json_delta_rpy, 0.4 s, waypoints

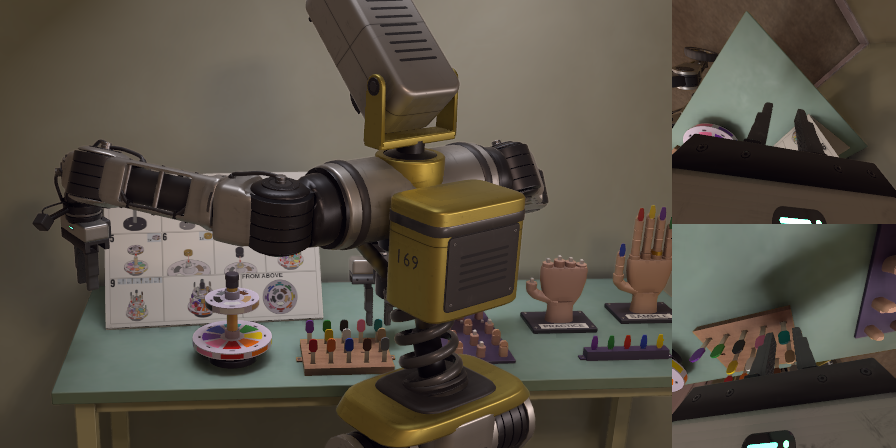R 307 -175 63, -15 9 -98, -50 -87 0, 24. L 581 300 152, 0 0 -100, 100 3 0, 32. Base. Camera -931 851 774, 76 -57 -31, -59 -81 3

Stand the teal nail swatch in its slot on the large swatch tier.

{"right": {"position": {"x": 0.0, "y": 0.0, "z": -9.0}, "rotation": {"roll": -0.1, "pitch": -0.1, "yaw": -0.1}}, "left": {"position": {"x": -0.1, "y": 0.0, "z": 0.1}}, "base": {"forward": -0.1, "left": 0.0, "turn_left": 0.0}}
